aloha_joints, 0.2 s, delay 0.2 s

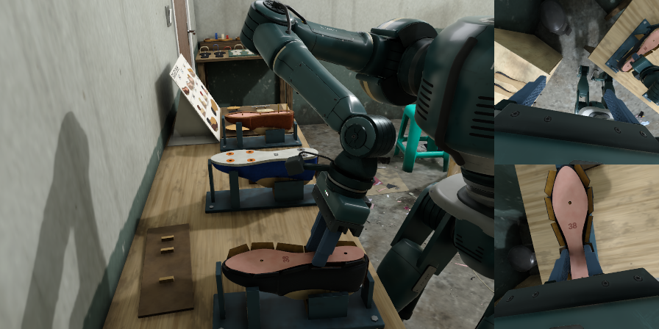R joints 109 9 -114 112 -97 74 -57, 397 -10 133, 31 -12 -94, -35 -94 0, 29. L joints -11 129 44 113 -44 97 -135, 323 262 404, 0 0 -100, 0 -100 0, 110. Torso joints 370. Base. Camera 712 411 541, -38 -82 -43, -90 44 -5
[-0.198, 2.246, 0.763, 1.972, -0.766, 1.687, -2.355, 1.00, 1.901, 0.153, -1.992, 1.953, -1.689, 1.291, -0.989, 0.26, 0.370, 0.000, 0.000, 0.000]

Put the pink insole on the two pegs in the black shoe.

[-0.198, 2.247, 0.763, 1.971, -0.765, 1.687, -2.356, 1.00, 1.900, 0.152, -1.993, 1.953, -1.690, 1.290, -0.987, 0.40, 0.370, 0.000, 0.000, 0.000]
